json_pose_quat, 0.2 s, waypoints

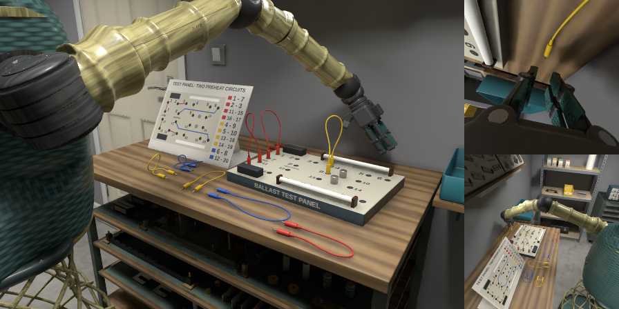R 999 -401 90, 12 -61 -79, 98 20 0, 26. Base. Camera -119 -817 441, 67 67 -33, 70 -71 -2
{"arm": {"position": [0.999, -0.401, 0.090], "rotation": [0.254, 0.599, 0.730, -0.207], "gripper": 0.026}, "base": [0.000, 0.000, 0.000]}

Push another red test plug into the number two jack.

{"arm": {"position": [0.995, -0.325, 0.110], "rotation": [0.299, 0.387, 0.862, -0.134]}}
